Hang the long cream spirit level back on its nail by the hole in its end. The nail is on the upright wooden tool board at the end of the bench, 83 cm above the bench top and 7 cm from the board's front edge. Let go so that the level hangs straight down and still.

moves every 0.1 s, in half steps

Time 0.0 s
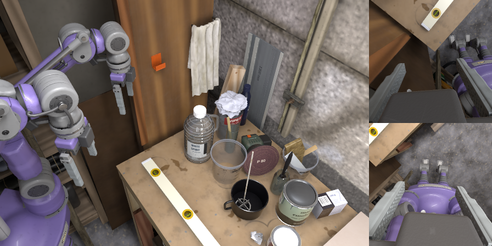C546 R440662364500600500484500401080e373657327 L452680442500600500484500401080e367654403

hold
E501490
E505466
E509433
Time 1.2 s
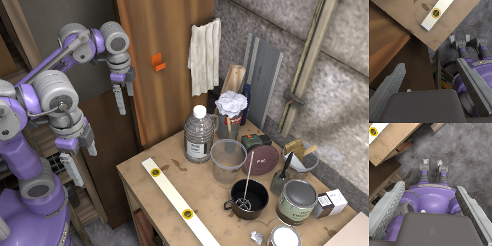C546 R440662364500600500483500401080e373657327 L453680442500600500484500401080e367654403

hold
hold
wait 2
L511520487498506495500
L523542473495512492500
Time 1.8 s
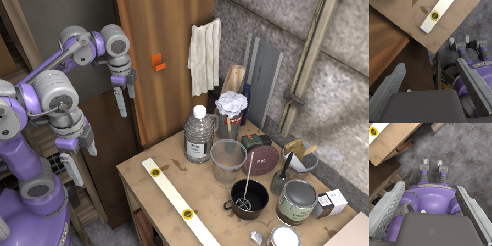C546 R440662364500600500484500401080e373657327 L454683440502600499481499402080e366654402

L532558461492516488500
L537568454489520483500
L540574451489522483500
L541574449489522483500
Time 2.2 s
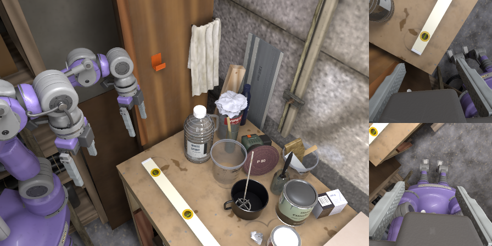C546 R440662364500600500484500401080e373657327 L462698430513599490466495406080e360655401

L541574449489522483500
L541574449488522482500
L541574449488524482500
L540572451489522483500
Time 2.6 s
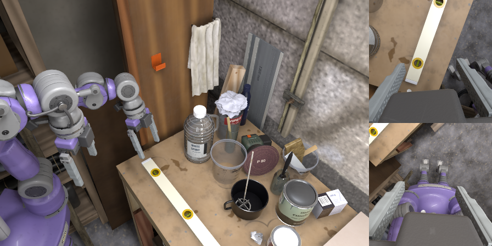C546 R440662364500600500484500401080e373657327 L472715418523595479449493414080e358655401

L541572449490522481500
L539572449490522481500
L539572449489522483500
L538572451489522483500
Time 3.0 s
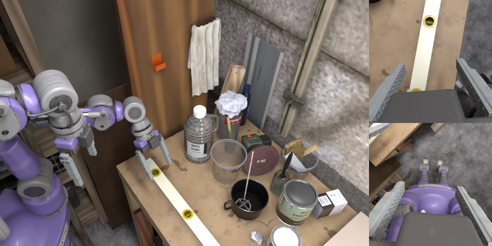C546 R440662364500600500484500401080e373657327 L480731407531589467435495425080e361654403

L538574451489522483500
L538572451489522483500
L535566454489520485500
L531558458490518487500
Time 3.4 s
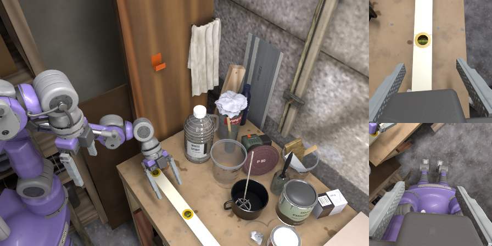C546 R440662364500600500484500401080e373657327 L488745398535583456424498435080e372654406

L526546467494514489500
L518534477495510492500
L509518488498506495500
hold
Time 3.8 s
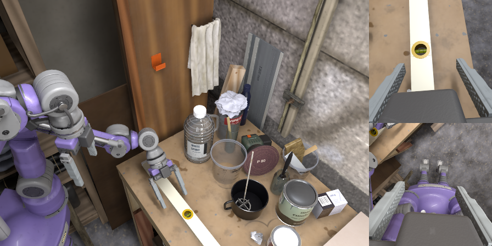C546 R440662364500600500484500401080e373657327 L492753392536579450419500442080e381656408

hold
hold
L524514499
L547532495
L547546484
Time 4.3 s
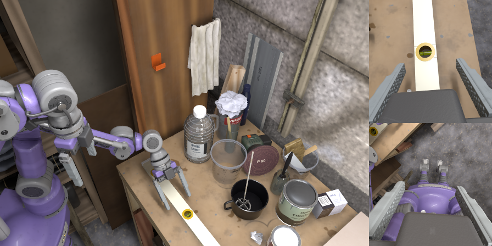C546 R440662364500600500484500401080e373657327 L497756392536579450419500442080e387657408

L534552473
L522546472
L516536476
L510526485
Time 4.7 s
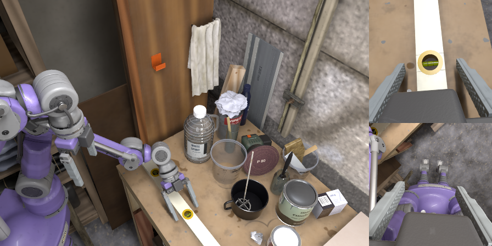C546 R440662364500600500484500401080e373657327 L503766386536579450419500442080e397660409

L508518490
L504508495
hold
hold
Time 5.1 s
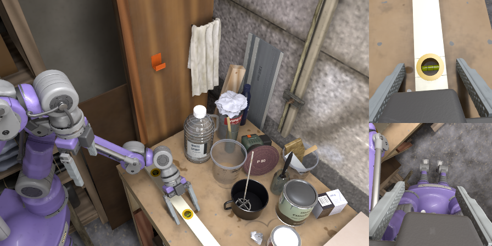C546 R440662364500600500484500401080e373657327 L504768385536579450419500442080e400661409

L500500500500500500460
L500500500500500500460
L500500500500500500460
L500500500500500500460
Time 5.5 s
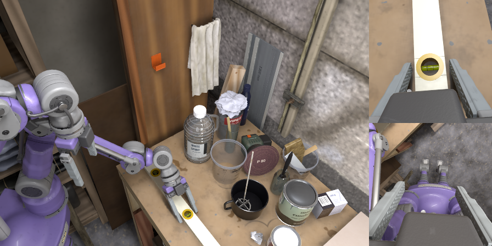C546 R440662364500600500484500401080e373657327 L504768385536579450419500442051e399661409

L500500500500500500460
L500500500500500500490
L500494500500500500490
L500482500500500500490
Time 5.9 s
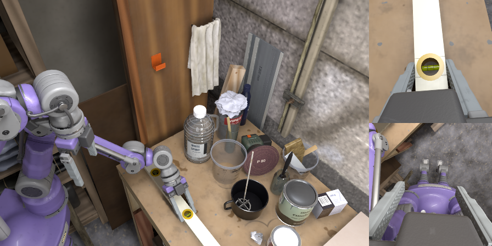C546 R440662364500600500484500401080e373657327 L504768385536579450419500442046e399661409

L500460500
L498434499
L497420501
L499420502
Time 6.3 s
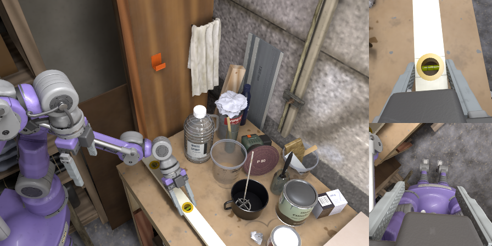C546 R440662364500600500484500401080e373657327 L503753385536579451419500442046e391658408

L500442500
L500472500
hold
hold
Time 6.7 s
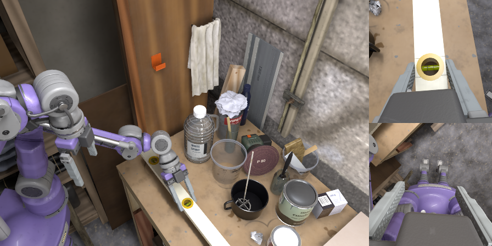C546 R440662364500600500484500401080e373657327 L503748385536579450419500442046e387657408

hold
L494472500500498496500
L487442499500496489500
L483416500502494484500
